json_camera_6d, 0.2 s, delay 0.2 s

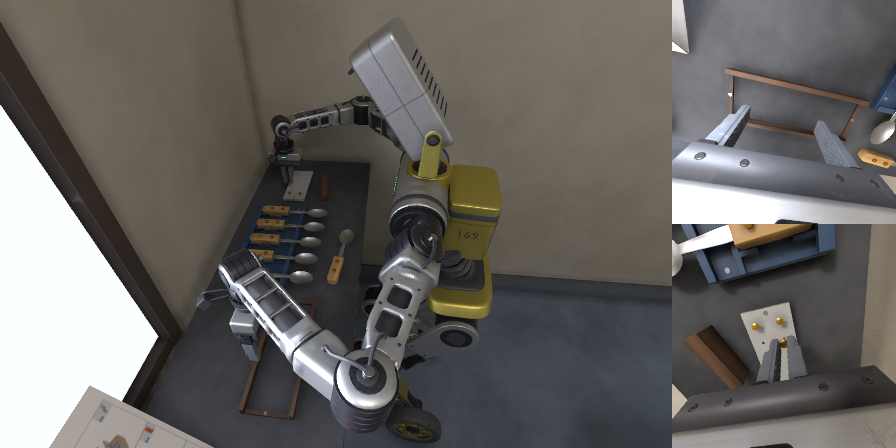R -175 -166 1291, 3 75 66, -99 -6 11, 10. L -161 238 752, 3 75 66, 13 -65 75, 90. Base. Camera 792, -3 -75 -66
{"right": {"position": [-0.175, -0.166, 1.291], "rotation": [-0.125, 0.658, -0.743, -0.992, -0.060, 0.114], "gripper": 0.010}, "left": {"position": [-0.161, 0.238, 0.752], "rotation": [-0.991, -0.062, 0.122, 0.133, -0.654, 0.745], "gripper": 0.090}, "base": [0.000, 0.000, 0.000]}

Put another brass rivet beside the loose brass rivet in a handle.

{"right": {"position": [-0.194, -0.117, 1.213], "rotation": [-0.125, 0.658, -0.743, -0.992, -0.059, 0.114], "gripper": 0.000}, "left": {"position": [-0.161, 0.238, 0.753], "rotation": [-0.991, -0.062, 0.122, 0.133, -0.654, 0.745], "gripper": 0.090}, "base": [0.000, 0.000, 0.000]}
